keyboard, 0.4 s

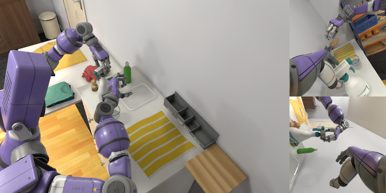R -68 701 705, 65 46 61, -41 -46 79, 60, tips 15 9 125, 24 84 126, 6 85 125, -10 40 67. L -210 756 886, 7 100 -7, -75 10 66, 44, tips 15 -17 124, 24 -76 125, 6 -76 125, -10 -40 66. Base. Camera 1955, 2 74 67, 100 -2 0

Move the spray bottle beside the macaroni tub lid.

L> r1 s4 q4 l1 x10 thumb 0 -5 0 index 1 5 0 middle 0 5 0
